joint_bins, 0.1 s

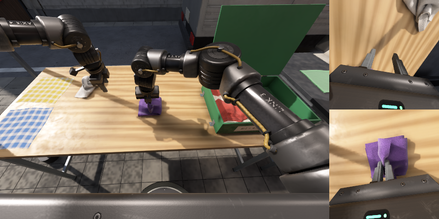R joints 92 -13 -101 65 -73 -7 162, 581 90 863, 26 7 -96, 11 -99 -4, 8. L joints 112 32 -121 91 -67 3 65, 624 313 941, 25 9 -96, 96 11 26, 48. Torso joints 685. Base. Head 0 52. Camera 125 0 1374, 61 0 -79, 0 -100 0

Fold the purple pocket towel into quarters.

127 126 127 125 129 128 127 15 128 128 128 128 128 128 128 112 128 128 128 128 128 128
